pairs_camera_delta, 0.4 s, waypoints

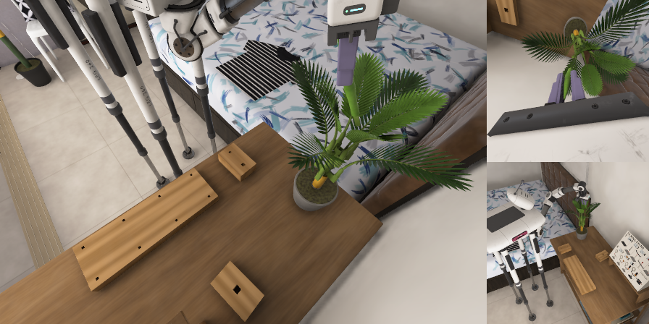R 147 -131 323, 27 56 78, 24 -82 51, 13. Base. Camera 754, 2 -52 -85

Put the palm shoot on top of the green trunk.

position x=+51 y=+14 z=+44 rotation rx=+1.0 ry=-23.8 rz=-13.0 grip=-13 | base forward=+0 left=+0 turn_left=+0.0
